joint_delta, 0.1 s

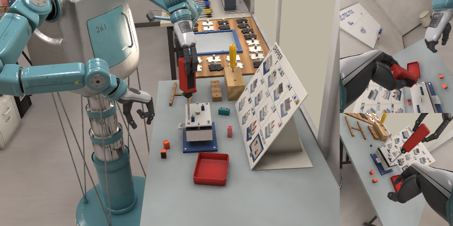R joints 44 68 -56 115 79 -49 -16, 410 -247 992, 0 0 -100, 57 82 0, 17, tips 15 24 124, 15 69 125, 7 44 74. L joints 64 4 -56 96 39 -89 30, 477 -69 1113, 0 0 -100, -78 62 0, 37, tips 16 -20 125, 24 -73 126, 6 -71 125. Torso joints 411. Base. Camera 1039 -1012 1599, -49 71 -51, 85 52 -9

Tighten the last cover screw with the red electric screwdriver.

R500500500501499500501501t500500500i500500500m500500500 L504499503500503496500485t503479495i499513497m500508497
